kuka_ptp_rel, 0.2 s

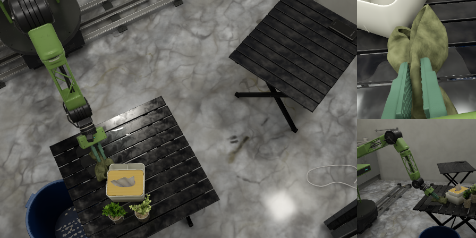R joints 3 68 94 1 -36 169, 1101 -57 522, 81 -5 -58, 5 -99 15, 14. Torso joints 489. Camera 1805 -63 2257, -37 20 -91, 50 87 -1

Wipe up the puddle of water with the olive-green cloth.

PTP_REL {A1 -1.78, A2 -0.06, A3 0.26, A4 -0.36, A5 -0.13, A6 0.03}
GRIP(8.0)
